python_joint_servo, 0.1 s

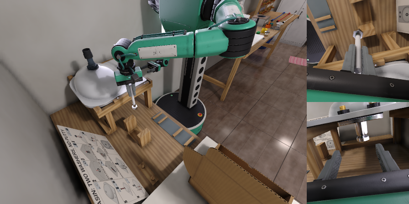R joints -46 1 -17 114 13 31 -23, 323 -130 149, 99 9 13, 9 -100 -1, 66. L joints 92 38 -98 89 92 -82 118, 644 202 313, 0 -1 -100, 92 -40 0, 11. Torso joints 704. Base. Camera 879 667 751, -43 -56 -70, -76 65 -5
right.servo_j([-0.808, 0.025, -0.299, 1.987, 0.218, 0.539, -0.396])
right.gripper.move(0.066)
left.servo_j([1.598, 0.655, -1.718, 1.561, 1.597, -1.435, 2.067])
left.gripper.move(0.011)
torso.move(0.704)
base.move(0.000, 0.000, 0.000)

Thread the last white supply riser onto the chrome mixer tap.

right.servo_j([-0.807, 0.025, -0.299, 1.985, 0.219, 0.540, -0.396])
left.servo_j([1.643, 0.600, -1.710, 1.629, 1.623, -1.471, 2.195])
left.gripper.move(0.000)
